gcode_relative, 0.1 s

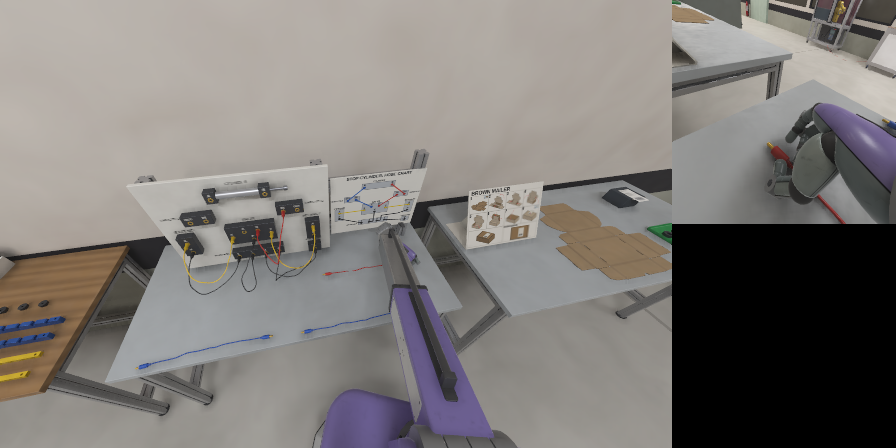R 783 -30 12, 35 -30 -89, -66 -75 0, 12, tips 18 26 104, 17 70 105, 6 36 86, -9 32 78, -18 32 70. Base. Camera 37 189 920, 70 15 -70, 21 -98 0

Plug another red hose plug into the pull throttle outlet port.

G91 G1 X0.3 Y0.7 Z-3.3 A0.0 B0.0 C0.0 S11.2
